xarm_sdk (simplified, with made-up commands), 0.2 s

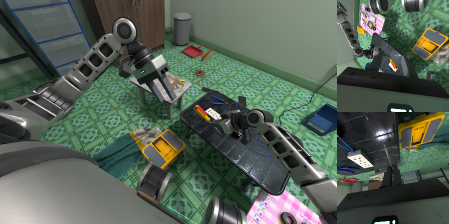R 515 -2 381, 20 59 -78, -94 35 3, 4. L 380 177 595, -8 -60 -80, 11 79 -60, 51. Base. Head 26 51. Camera 108 34 890, 57 28 -77, 45 -90 0
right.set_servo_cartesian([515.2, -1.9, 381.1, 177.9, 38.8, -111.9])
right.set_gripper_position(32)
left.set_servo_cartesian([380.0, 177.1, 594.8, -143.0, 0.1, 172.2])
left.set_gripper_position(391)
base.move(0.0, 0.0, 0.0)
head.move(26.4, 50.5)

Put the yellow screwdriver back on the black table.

right.set_servo_cartesian([538.8, 0.5, 342.1, 179.6, 29.3, -113.8])
right.set_gripper_position(2)
left.set_servo_cartesian([378.5, 181.5, 593.4, -143.1, -0.2, 172.1])
head.move(26.3, 50.5)
